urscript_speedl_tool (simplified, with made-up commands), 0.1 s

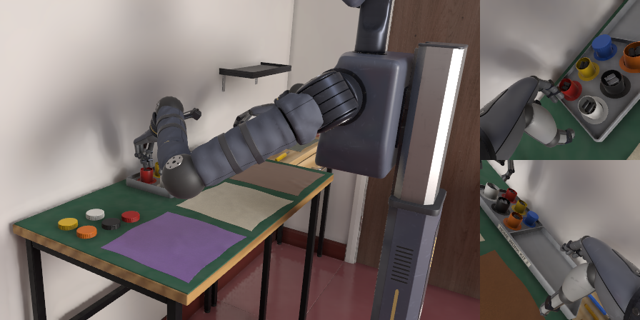R 62 419 1585, -29 96 2, -95 -29 7, 96, tips 15 -12 123, 21 106 124, 4 106 125, -13 107 122, -28 104 102. L -230 453 1290, 0 100 1, 66 1 -75, 58, tips 15 -10 124, 23 -83 125, 6 -83 125, -10 -40 66, -21 -39 59. Base. Camera 541, 2 31 95, 100 -5 0

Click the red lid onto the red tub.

right: speedl(in_tool([0.000, 0.000, 0.000, 0.00, 0.00, 0.00]), a=5)
right: rq_move(0)
right: set_thumb([0.000, 0.000, 0.000])
right: set_index([0.000, 0.000, 0.000])
right: set_middle([0.000, 0.000, 0.000])
right: set_ring([0.000, 0.000, 0.000])
right: set_little([0.000, 0.000, 0.000])
left: speedl(in_tool([-0.124, 0.098, 0.008, 0.00, 0.00, 0.00]), a=5)
left: rq_move(100)
left: set_thumb([0.000, 0.000, 0.000])
left: set_index([0.000, 0.000, 0.000])
left: set_middle([0.000, 0.000, 0.000])
left: set_ring([0.000, 0.000, 0.000])
left: set_little([0.000, 0.000, 0.000])
set_base([0.000, 0.000, 0.00])
